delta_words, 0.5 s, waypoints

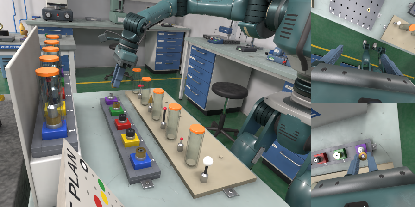R -119 269 731, -28 95 -11, -37 0 93, 23. L 337 54 262, 0 100 0, -51 0 86, 110. Base. Camera 1213, 4 42 91, 100 -8 0

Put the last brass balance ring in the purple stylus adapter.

R left 11 down 10 near 12 tipaway 0 close 4 L right 0
